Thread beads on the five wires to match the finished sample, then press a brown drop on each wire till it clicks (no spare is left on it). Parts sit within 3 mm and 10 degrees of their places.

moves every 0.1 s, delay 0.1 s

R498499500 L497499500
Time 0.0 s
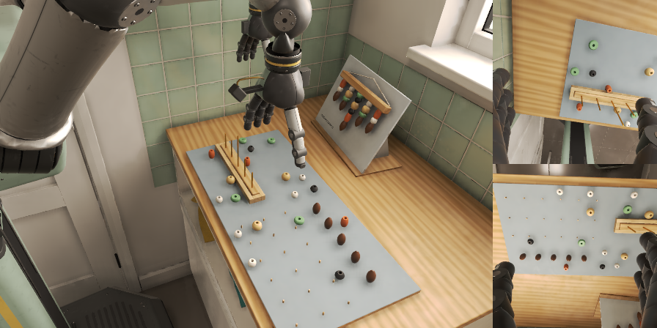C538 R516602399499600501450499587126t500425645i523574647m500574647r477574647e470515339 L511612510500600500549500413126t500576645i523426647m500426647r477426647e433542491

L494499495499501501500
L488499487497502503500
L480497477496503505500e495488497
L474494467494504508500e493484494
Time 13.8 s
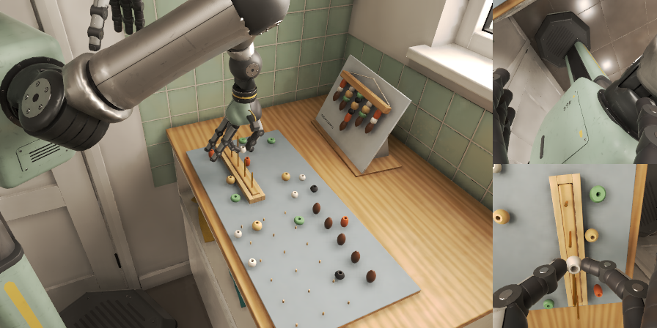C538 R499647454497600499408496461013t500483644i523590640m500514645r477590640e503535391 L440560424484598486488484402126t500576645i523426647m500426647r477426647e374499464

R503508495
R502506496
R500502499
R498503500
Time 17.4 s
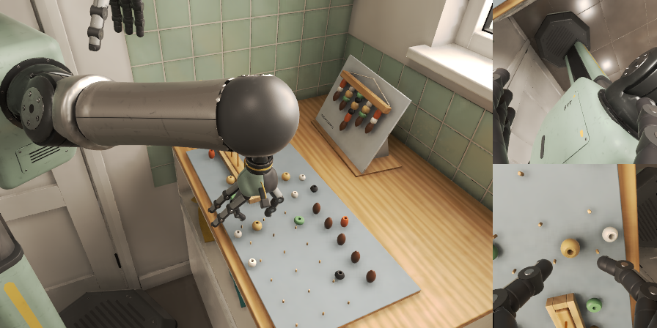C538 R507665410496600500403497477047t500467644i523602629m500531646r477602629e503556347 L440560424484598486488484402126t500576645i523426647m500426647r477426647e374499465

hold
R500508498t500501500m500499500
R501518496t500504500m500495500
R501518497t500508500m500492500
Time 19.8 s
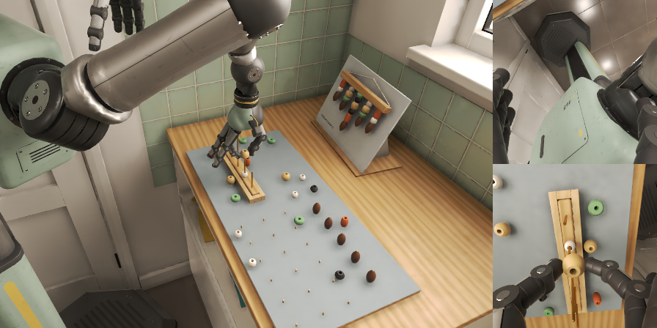C538 R500648451497600498408496461019t500480644i523587641m500516646r477585642e503535387 L440560424484598486488484402126t500576645i523426647m500426647r477426647e374499464

hold
Ri500496502
Ri500495502
R499500500501500499500
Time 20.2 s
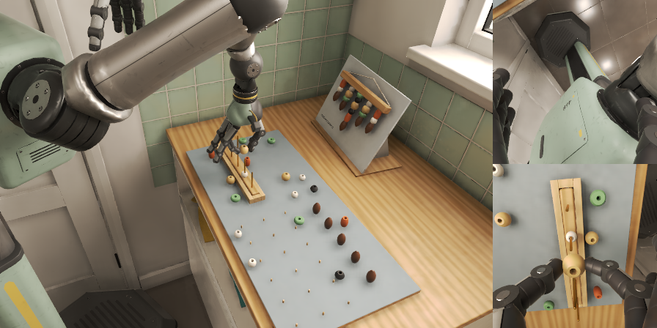C538 R500647453497600498408496461019t500480644i523584642m500516646r477585642e502534390 L440560424484598486488484402126t500576645i523426647m500426647r477426647e374499464

R499504500502500496500i500496502
R499509500502500494500
R499510499
R499510499501500498500
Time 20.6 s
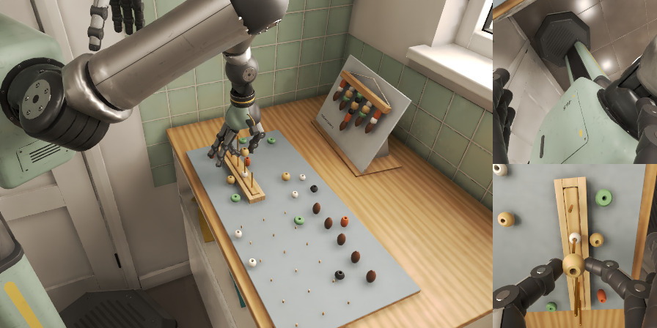C538 R500650453502600501408502461019t500480644i523579645m500516646r477585642e503535391 L440560424484598486488484402126t500576645i523426647m500426647r477426647e374499464

R499509500
R498509500
R498513500
R498519500
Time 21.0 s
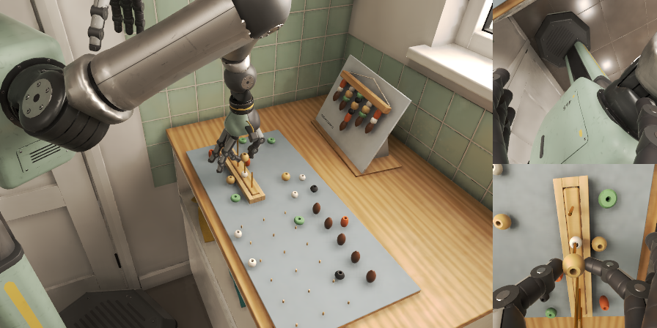C538 R500654453503600501408504461019t500480644i523578645m500516646r477585642e503537392 L440560424484598486488484402126t500576645i523426647m500426647r477426647e374499464

R499521500e506514509
R499519500e506514507
R498511500e504509504
hold
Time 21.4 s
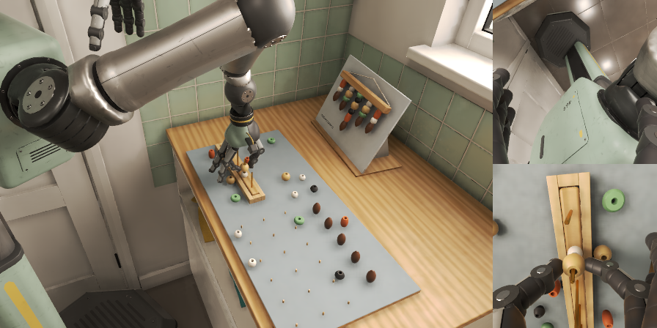C538 R500662453503600501408503461019t500480644i523578645m500516646r477585642e506542395 L440560424484598486488484402126t500576645i523426647m500426647r477426647e374499464

hold
hold
R499499500
R499499500
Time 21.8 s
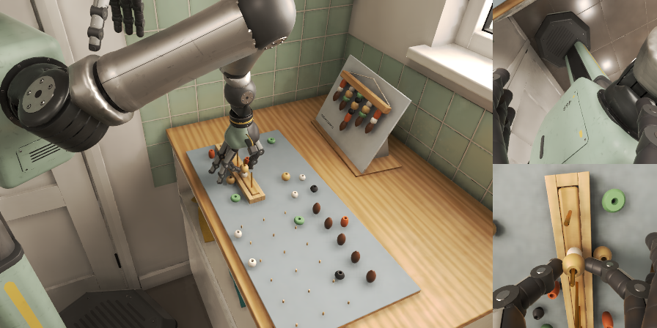C538 R500663453503600501408504461019t500480644i523578645m500516646r477585642e506543396 L440560424484598486488484402126t500576645i523426647m500426647r477426647e374499464

Rt500504499m500494499r500502499
Rt500499500m500499500r500501500
R499500500m500501500
R499501500t500499500
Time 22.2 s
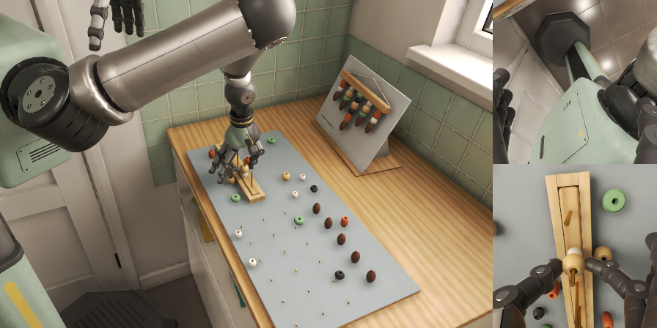C538 R500663453503600501408503461021t500479645i523578645m500517646r477586642e506543396 L440560424484598486488484402126t500576645i523426647m500426647r477426647e374499464

Rt500499500m500501500
R498500500t500499500i500502499m500502500r500502499
Rt500495500i500504498m500506500r500504497
R498498500t500491500i500514492m500509500r500510493
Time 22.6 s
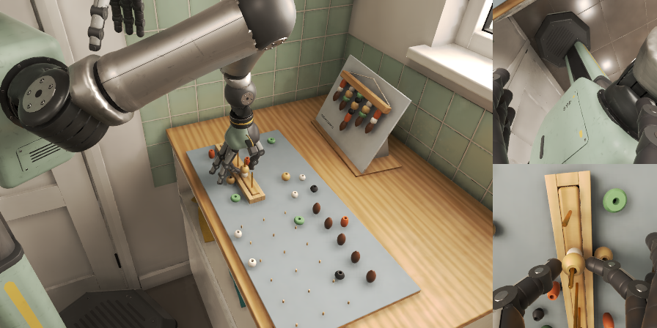C538 R500664453503600501408503461024t500477645i523579645m500519646r477585643e506543396 L440560424484598486488484402126t500576645i523426647m500426647r477426647e374499464

R500491499500499500500t500493500i500514492m500508500
R502482498499497500500i500513491r500510493
R510476492499496501500i500512491m500503500r500509492
R521474485499495501500i500509493r500508493
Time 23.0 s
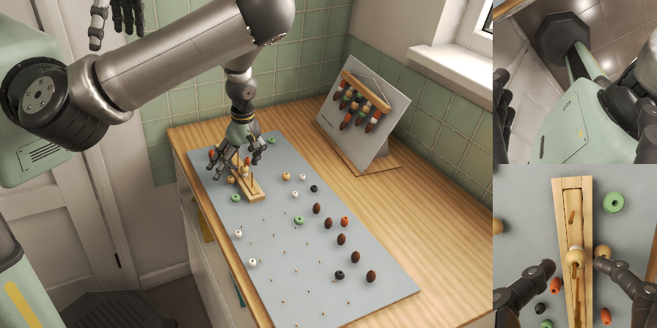C538 R501659452503600501409503458039t500470645i523594636m500527646r477596635e505541394 L440560424484598486488484402126t500576645i523426647m500426647r477426647e374499464

R533478478500494501500r500504496
R541487473500493501500i500503497r500503498
R545496471499493501500
R545501471498494501500r500504496e503509481
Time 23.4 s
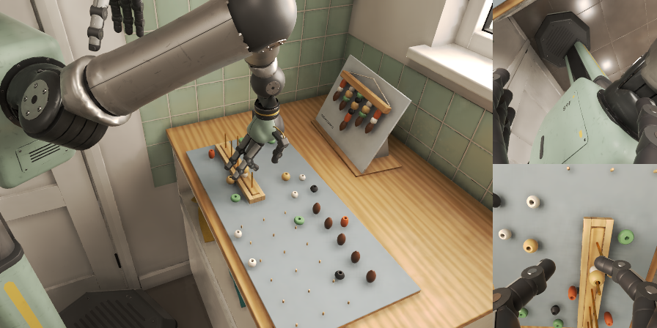C538 R517652442501600501414501450041t500470645i523601630m500528646r477599633e505538381 L440560423484598486488484402126t500576645i523426647m500426647r477426647e374499464

R545504471499494500500r500503497
R545507471499494500500
R545508471499493500500
R544510472499493501500
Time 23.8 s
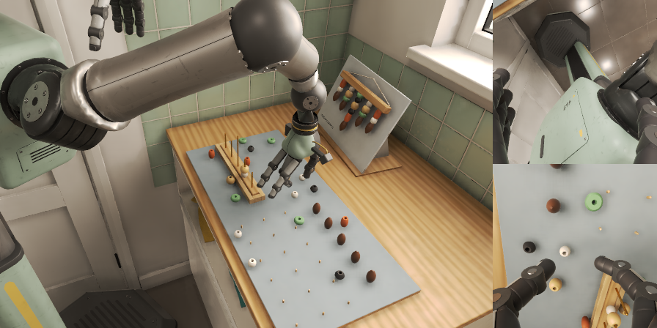C538 R537655429499600500419499442041t500470645i523602629m500528646r477602629e506542374 L440560424484598486488484402126t500576645i523426647m500426647r477426647e374499464

R544512472499494501500
R543514473499494500500
R536515476499494500500
R524515483500495500500
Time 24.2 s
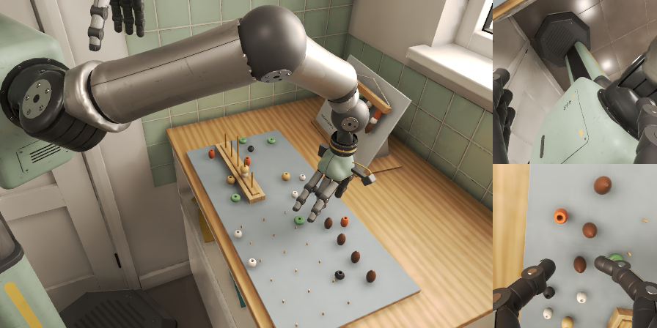C538 R556661417497600498425497434041t500470645i523602629m500528646r477602629e508546376 L440560424484598486488484402126t500576645i523426647m500426647r477426647e374499464

R514512490500497499500
hold
hold
hold
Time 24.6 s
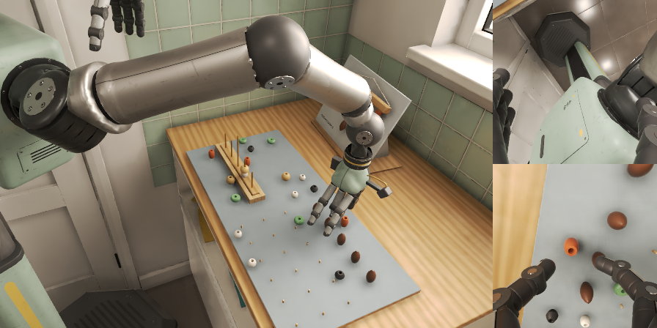C538 R562665413497600498428496431041t500470645i523602629m500528646r477602629e509550378 L440560424484598486488484402126t500576645i523426647m500426647r477426647e374499464

hold
R502510497t500501500m500499500
R505520495t500505500m500495500
R504519496t500508500m500492500
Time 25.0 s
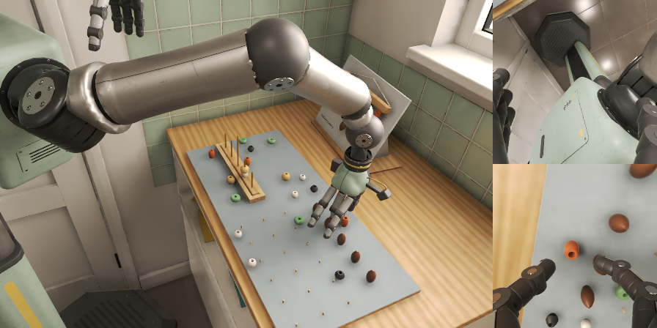C538 R563668412498600498427497431040t500470645i523602629m500528646r477602629e510551378 L439560424484598486488484402126t500576645i523426647m500426647r477426647e374499464

R501513499t500511500m500489500
R498506500t500512500m500488500
Rt500501500m500498500
Rt500505499i500498502m500493498r500498502
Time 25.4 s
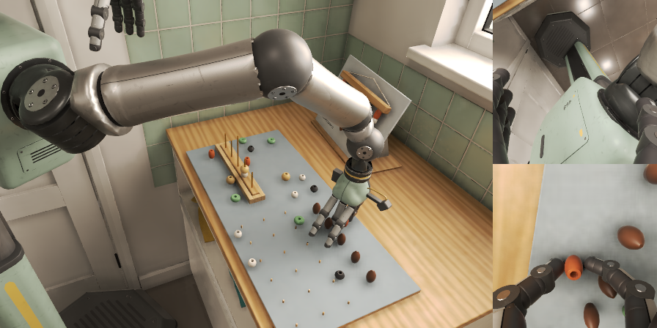C538 R564674411498600498427497431017t500481645i523602629m500516647r477602629e511555380 L440560424484598486488484402126t500576645i523426647m500426647r477426647e374499464

R499498500t500502500i500501500m500498500r500501500
R499495500t500505500m500496500
R499491500t500501500i500501500m500498500
R498484500t500504498i500496503m500492497r500498502
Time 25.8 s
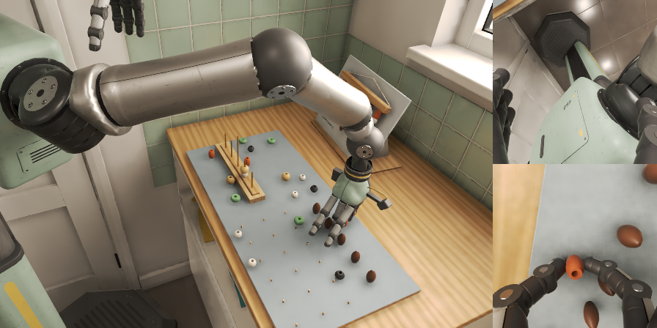C538 R564673412498600498427497431016t500482645i523603629m500516647r477603629e511555380 L440560424484598486488484402126t500576645i523426647m500426647r477426647e374499464

R496480500t500506497i500493506m500487494r500495504
R489477504500502500500t500507497i500492507r500492506
R480477509500504500500t500508497i500494505m500488495r500493506
R468479515500505500500i500495503r500494505e495488489
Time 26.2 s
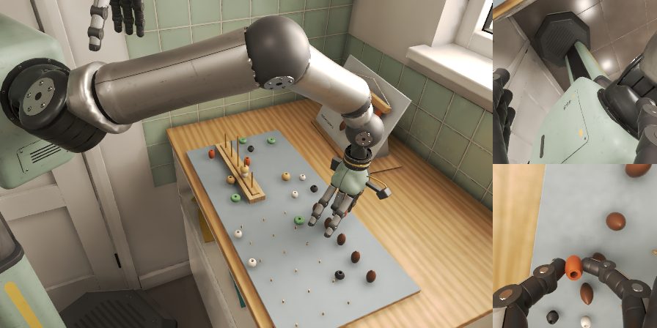C538 R561664413498600498426497433013t500483644i523594636m500514646r477596635e509550377 L440560424484598486488484402126t500576645i523426647m500426647r477426647e374499464

R459482519500507500500i500496503r500493504
R454484521500508500500
R452486522500507500500
R452487523499507501500
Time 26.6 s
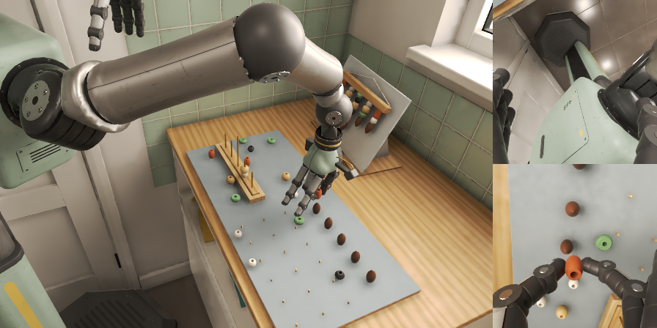C538 R544657422498600499419498441013t500483644i523589640m500514646r477585642e507544372 L440560424484598486488484402126t500576645i523426647m500426647r477426647e374499464

R453488523499508501500
R453489523500508501500
R452490522500508500500
R453490522500507500500
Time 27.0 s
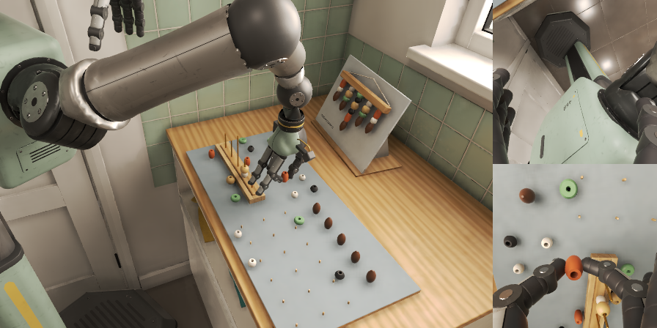C538 R523652432497600498413497451013t500483644i523590640m500514646r477583644e505540373 L440560424484598486488484402126t500576645i523426647m500426647r477426647e374499464

R456490521501507501500
R464492517501506501500i500499501e500498510
R474494512500504501500
R486497506500502501500
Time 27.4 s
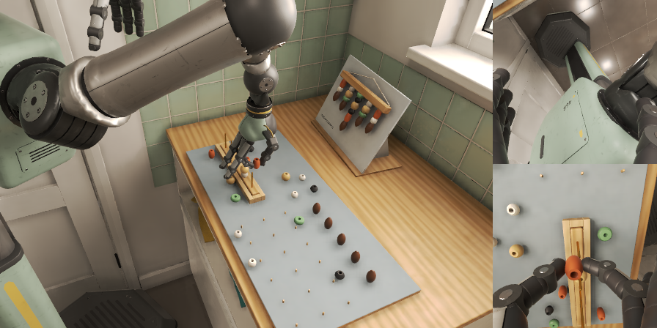C538 R508649440497600499409497458013t500483644i523589640m500514646r477583644e504537377 L439560424484598486488484402126t500576645i523426647m500426647r477426647e374499464

R495498502
hold
hold
R499505500
